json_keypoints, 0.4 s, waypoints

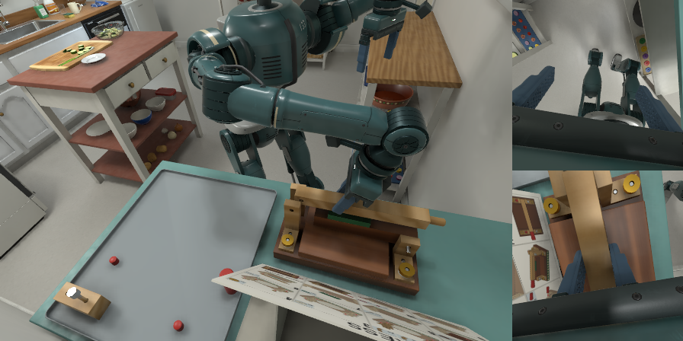R 527 -198 153, -27 -20 -94, -57 82 -1, 32. L 313 163 286, 0 0 -100, 0 -100 0, 110. Base. Camera 729 -515 613, -61 36 -70, 58 81 -10
{"right": {"points": [559.3, -173.6, 265.8, 541.6, -218.9, 153.1, 512.0, -176.6, 152.6]}, "left": {"points": [312.9, 163.0, 406.4, 312.9, 97.9, 286.5, 312.8, 227.9, 286.4]}, "base": [0.0, 0.0, 0.000]}

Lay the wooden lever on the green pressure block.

{"right": {"points": [552.6, -178.4, 259.6, 526.4, -211.3, 146.7, 514.1, -193.8, 146.5]}, "left": {"points": [312.7, 163.1, 406.5, 312.7, 98.0, 286.6, 312.6, 228.0, 286.4]}, "base": [0.1, 0.1, 0.000]}
